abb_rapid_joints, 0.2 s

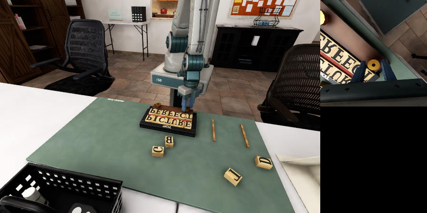R joints -32 28 -2 141 5 11 -32, 334 160 64, 0 0 -100, -85 53 0, 38. Torso joints 495. Base. Camera 927 263 476, -75 -32 -57, -40 92 1
MoveAbsJ [-32.2,27.7,-2.1,141.0,5.0,11.0,-32.3], vmax, fine, tool0;
g_MoveTo 37.7;
Set_torso [494.5];
Set_base [0.0,0.0,0.0];

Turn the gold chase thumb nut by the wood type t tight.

MoveAbsJ [-26.7,27.8,3.9,140.9,-9.1,11.2,-50.2], vmax, fine, tool0;
